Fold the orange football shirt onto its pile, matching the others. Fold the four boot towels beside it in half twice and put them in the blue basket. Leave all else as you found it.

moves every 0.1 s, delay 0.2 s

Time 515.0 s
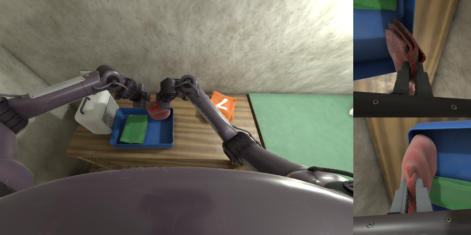C560 R481644357479591536499537407010e553605281 L462644357521591536500463593008e391564285 E500560

R501501503 L498500504
R501502508 L497502508501500501500
R500503510501501499500 L497503510502500501500
R500504509 L497503510
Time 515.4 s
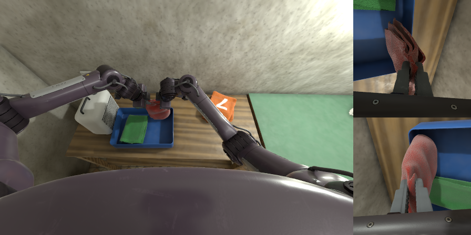C560 R480644360479591537499537407010e553603282 L461644360521591537501462593008e391564286 E500560

R500504508502500499500 L497504508
R500505507 L498504507
R501506505501500499500 L498506505502500501500
R502507503501500499500 L499507502
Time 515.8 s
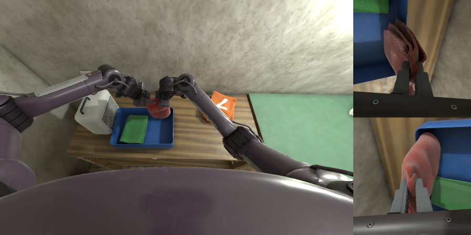C560 R479646363480590538499538408010e553601285 L460646363521590537501462592008e393565287 E500560

R502509500 L499509500
R502511497 L499510498e503502502
R502513496 L499512496e502502501
R502514495 L500513495
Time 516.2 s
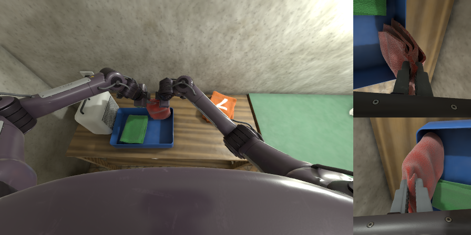C560 R479650363480590538499539408010e554601285 L460650364521590538501461592008e393566287 E500560

R502514494 L500514494
R502514493 L499513493
R502513492 L499512492
R502512492 L500512492
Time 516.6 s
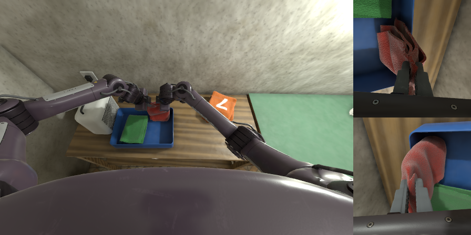C560 R479656361480590538499539408010e556602284 L460656361521590538501461592008e393568286 E500560

R502512491 L500511491500499500500
R502512489499500499500 L499512489499499500500
R502512488 L499511488499500501500
R502511487499500500500 L499511487499500501500
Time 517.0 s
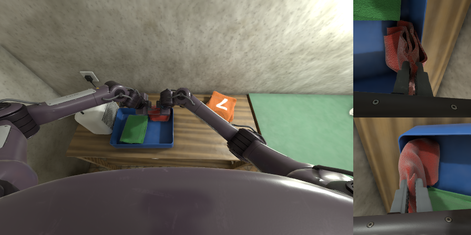C560 R479662357481591537499538407010e557603282 L460662357521591537501462593008e393570285 E500560

R502511486498500500500 L499511486
R502512486 L499511486499500500500
R502511485498500500500 L499510486498500500500
R502511486498500500500 L499510485498500501500
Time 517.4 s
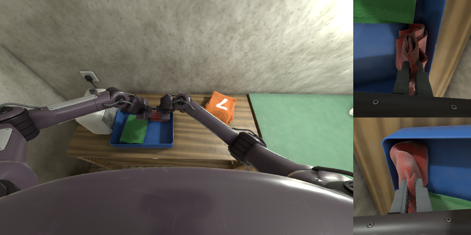C560 R479667352480592535499536407010e558605280 L460667352521591535501464593008e392572283 E500560

R502511486498500499500 L499511486498500501500
R502511486498500499500 L500511487
R502511486498500499500 L500510487498500501500
R502511486497500500500 L499510486497500501500
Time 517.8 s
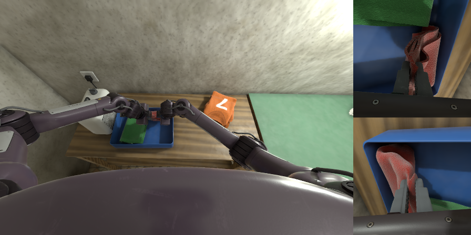C560 R479671347480592533499533406010e559607277 L460671347521592533501467594008e392574282 E500560

R502510487497501500500 L499510487497499500500
R502510487497501499500 L500510487497499500500
R502510487496500499500 L500510487497500501500
R502510487496500500500 L499509487497500501500
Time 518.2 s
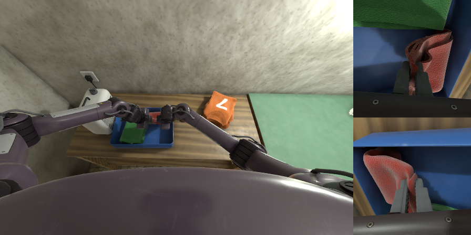C560 R479676341480594528499529404010e559608275 L460676341520594528501471596007e392575281 E500560

R502509488496500500500 L499508487496500500500e503500503
R502509488496500499500 L500508487496500500500
R502509488496500499500 L499508489496500501500
R502509487496500500500 L499509489496500501500
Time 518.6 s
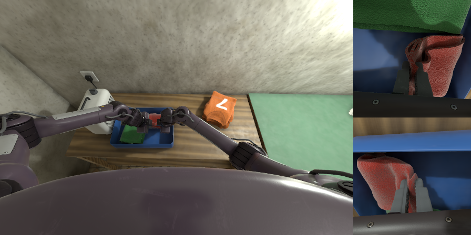C560 R479680337480595524499524403010e558609273 L460680337521595524501475597007e392576281 E500560

R502508488496500500500 L499508489496500501500
R502508489497500499500 L499507489496500501500
R502507490497500499500 L499507489496500500500
R502507490496500499500 L499507489496500500500
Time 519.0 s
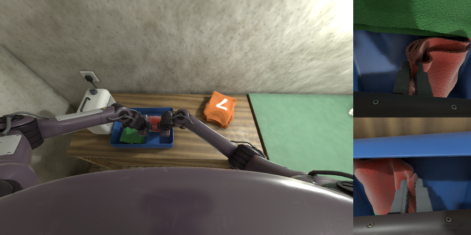C560 R479683332480596519499519402010e558611271 L460683333520596519501480598007e393577281 E500560

R502507491496500500500 L499506491497499501500
R502506491497500500500 L500505492497499501500
R502505492497499499500 L500505492497500501500
R502504493497499499500 L499504493497500501500
